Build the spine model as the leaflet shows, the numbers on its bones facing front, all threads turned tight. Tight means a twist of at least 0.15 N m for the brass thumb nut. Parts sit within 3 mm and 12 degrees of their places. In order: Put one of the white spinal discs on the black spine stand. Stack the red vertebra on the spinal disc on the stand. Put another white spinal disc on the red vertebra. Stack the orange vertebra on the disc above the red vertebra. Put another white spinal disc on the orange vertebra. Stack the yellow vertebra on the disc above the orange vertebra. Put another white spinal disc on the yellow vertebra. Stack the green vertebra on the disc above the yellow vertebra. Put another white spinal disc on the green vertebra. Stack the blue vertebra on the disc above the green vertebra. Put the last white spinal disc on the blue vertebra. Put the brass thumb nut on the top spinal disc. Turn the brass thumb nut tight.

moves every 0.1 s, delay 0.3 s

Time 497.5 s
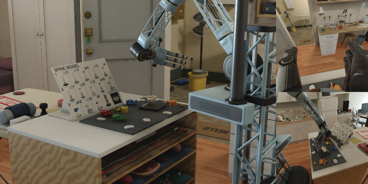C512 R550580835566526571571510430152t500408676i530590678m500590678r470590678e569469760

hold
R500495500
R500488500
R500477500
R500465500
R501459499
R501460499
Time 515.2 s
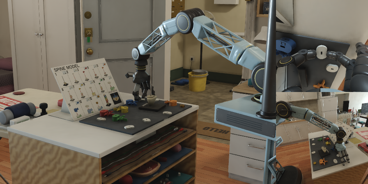C512 R506639837500600503547498588027t500472658i530607670m500523660r470610668e567514750

R503455479507523512500i500496502r500495503e511449457
R504454479505525512500i500497501r500497501
R502454477503526511500i500497501r500501499
R501454475500526511500i500497501r500499500
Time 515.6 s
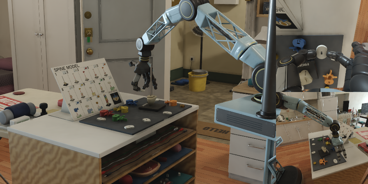C512 R506621830488598514569498573027t500472658i530599674m500522660r470605672e571493734

R502453475498526510500r500497501
R504452475496526508500
R503453473493527506500r500496502
R503454471491527504500r500495502
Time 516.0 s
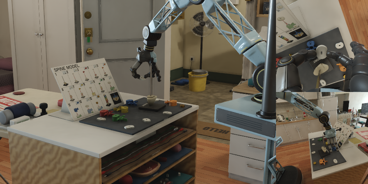C512 R507600821479595524591511540027t500472658i530596676m500522660r470602673e577477716

R504460468488527500500
R506467464486527496500
R506481462484525492500
R507493463483522489500
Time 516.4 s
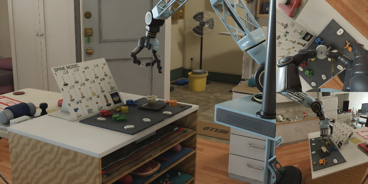C512 R509580808479595522598521498027t500472658i530595676m500522660r470596676e581468701

R506503473486516489500
R504506483491510491500
R503505492495505494500
R501502498
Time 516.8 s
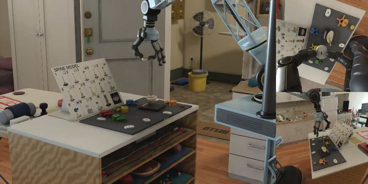C512 R513573792495600505591507460027t500472658i530595676m500522660r470594676e577470696

hold
hold
R503501504500500501500
R507501509501500503500
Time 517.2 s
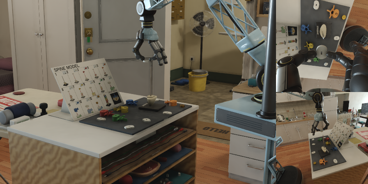C512 R514574789502600500588498453027t500472658i530595676m500522660r470594676e574472697

R513502515502501505500
R515503517502501507500
R512505515502501506500
R508506509
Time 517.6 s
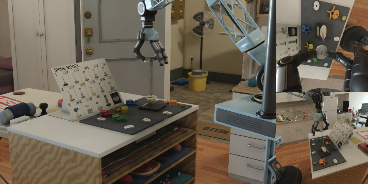C512 R516575792499600501588501453027t500472658i530595676m500522660r470594676e577470698

R502504504501500501500
R501501501
hold
hold
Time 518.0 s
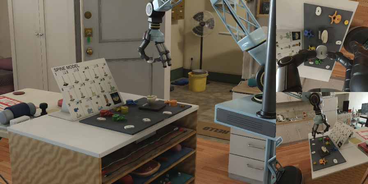C512 R520577797493600503588508452027t500472658i530595676m500522660r470594676e579469700

hold
R500502500
R500503500
R500503500
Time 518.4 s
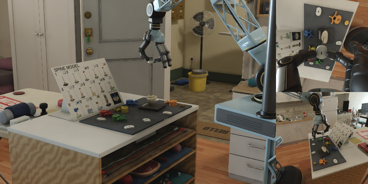C512 R520577797492600503588508452027t500472658i530595676m500522660r470594676e579469700

R500503500
R500504500
R500505500
R500505500
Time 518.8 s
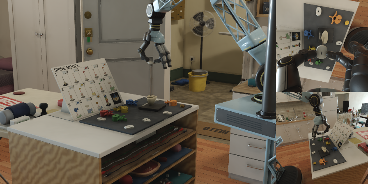C512 R520578797492600503588508452027t500472658i530595676m500522660r470594676e579469700

R501505500
R501506500
R501506500
R500505500499501498500
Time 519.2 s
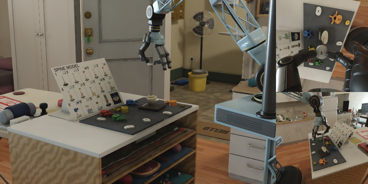C512 R520580797492600503588508452027t500472658i530595676m500522660r470594676e578470701

R500505500498501496500
R499505500498500496500
R499504501
R500502501500500499500
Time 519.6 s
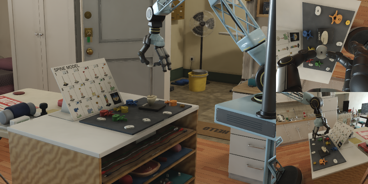C512 R520583797495600502587506452027t500472659i530595676m500522660r470594676e576472702

hold
hold
hold
hold
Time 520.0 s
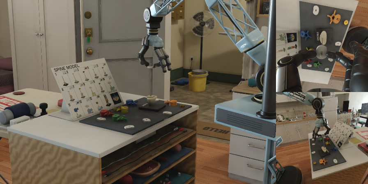C512 R520584797498600501588502452027t500472659i530595676m500522660r470594676e574473702

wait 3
R500504501497500500500t500506497m500490495
R500509501494500500500t500505498m500491496
R500516501490500503500m500492496
R501521501486500506500m500493496
R501524503482499509500m500493497
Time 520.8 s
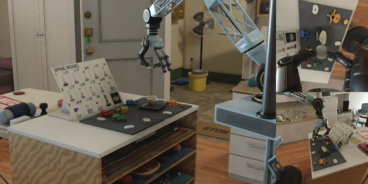C512 R520586797498600497588500452027t500472659i530595676m500522660r470594676e573475705

R501525503481499511500t500504498m500494497
R501525502481500511500r500501500
R501525502482500510500i500501499r500502499
R501526502487500508500i500502499r500503499
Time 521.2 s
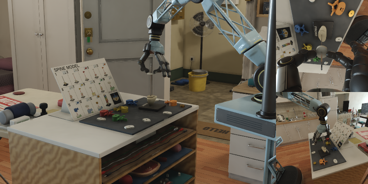C512 R520596797487595473588498453027t500472659i530595676m500522660r470594676e574482720

R500526501492500505500i500503499
R500525500r500502499
R499526499499500501500i500502499r500501499
R500526500
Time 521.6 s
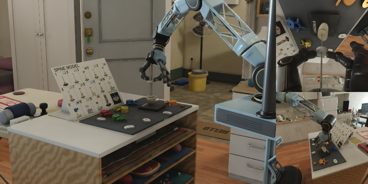C512 R520608797477586454588498453027t500472659i530598675m500522660r470597675e574491735

R500526500
R500523500
R500519500i500501500r500502499
R499512500
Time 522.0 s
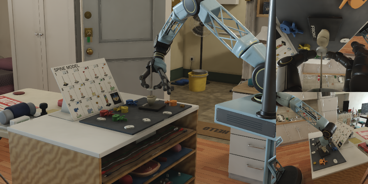C512 R520618797477586454588499453027t500472658i530599674m500522660r470598675e572496739

R499507500
R500504500
R500502500
hold
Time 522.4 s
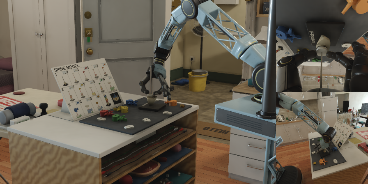C512 R520624797477586454588499453027t500473658i530600674m500523660r470599674e571499740

hold
Rt500502499m500497499
Rt500500499m500499500
Rt500499500m500501500
hold
Rt500498500m500502500
Rt500498500m500502500
Rt500496500m500504500
Rt500498500
Ri500506497r500506497
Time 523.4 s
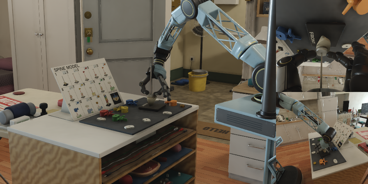C512 R520624797477586454588499453030t500471658i530600674m500524660r470600674e571499740

Rt500501500i500515491r500514492
R500499500t500498500i500516490m500503500r500519488
R500498501t500497500i500514490m500504500r500517488
R501495501i500511491r500512491
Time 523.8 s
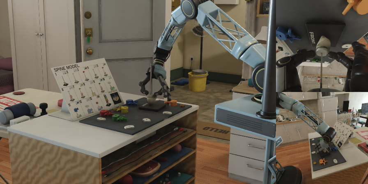C512 R520624797477586454588499453035t500469658i530605671m500527660r470605671e571499740

R501492502i500509493r500507494
R501489503m500501500
R502487503i500503497
R502489502i500501499r500501499
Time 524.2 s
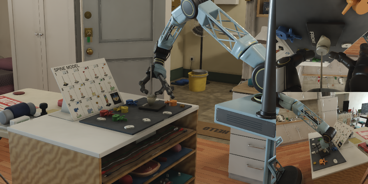C512 R520622798477586454588499453041t500467658i530622659m500531660r470623658e571498740

hold
hold
hold
hold
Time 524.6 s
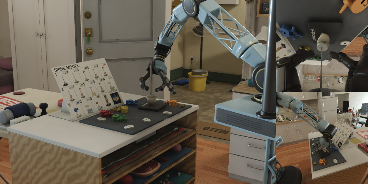C512 R520618799477586454588499453042t500466658i530624657m500531660r470624657e572496740

Rt500498503m500503503
Rt500489511m500515512
Rt500464520m500536519
Rt500451517m500545516
Rt500454508m500539507
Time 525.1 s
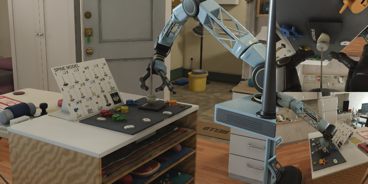C512 R520618799477586454588499453049t500464661i530624657m500536664r470624657e572497740

hold
Rt500486497m500513498
hold
hold
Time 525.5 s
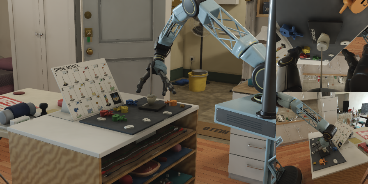C512 R520619799477586454588499453148t500412678i530624657m500584679r470624657e572497740

R497497505503496502500
R493494510508490505500
R487491514514482508500
R482488516519476510500
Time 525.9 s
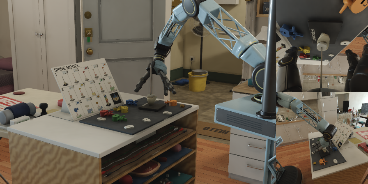C512 R520618800477586455589501455152t500408676i530624657m500590678r470624657e572496740

R480487516522472510500
R479487515522470510500t500502500m500498500e499488485
R478487511522470508500t500505500m500495500e499488484
R478489508522469506500t500506500m500494500e500488484
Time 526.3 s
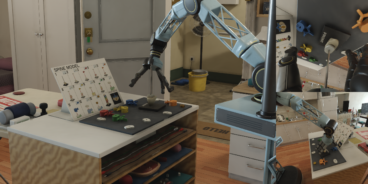C512 R513614807477593470597521491152t500407676i530624657m500590678r470624657e573493736

R478490504522468505500t500508500m500492500
R479491501521468504500t500509500m500495500
R479492497520468502500t500510500m500494500
R480493494520468501500t500508500m500493500
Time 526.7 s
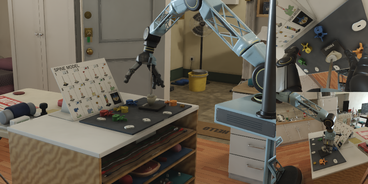C512 R503609811476597490586526544146t500414676i530624657m500583678r470624657e573488730

R481495491519467500500t500507499m500490499
R482496489518467498500t500506499m500489499
R483497486517467497500t500506500m500489500
R483499484516466496500t500506500m500490500
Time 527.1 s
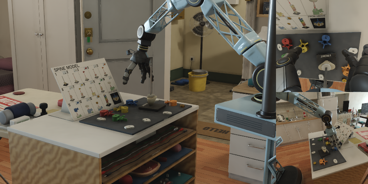C512 R493606809475597507546505589124t500425676i530624657m500572678r470624657e574484725

R484499483514466496500t500507500m500489500
R485501481513467495500t500508500m500489500
R485501480513467494500t500508500m500488500
R485501479512466493500t500508499m500488500
